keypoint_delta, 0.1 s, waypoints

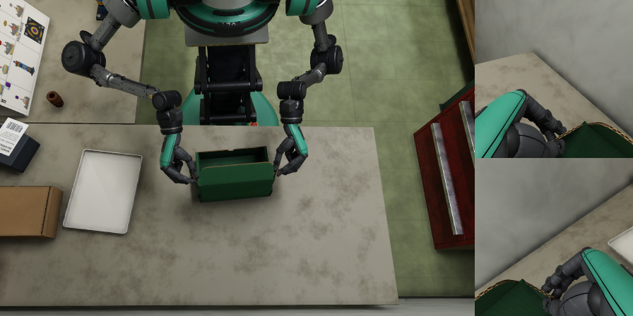R -97 927 270, 66 55 -51, -68 15 -72, 0, tips 15 38 124, 25 52 126, 6 52 125, -10 43 56, -22 42 51. L 145 925 295, -55 55 -63, -81 -16 57, 0, tips 15 -38 124, 25 -52 126, 6 -52 125, -10 -43 56, -22 -42 51. Base. Camera 1111, 3 94 34, 100 -3 0

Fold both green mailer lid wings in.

R519502514491494481481498479t504516494i497489496m500492496r500500500l500500500 L478504510511494484521498484t503483494i497511496m499507497r500500500l501501500 B500500500
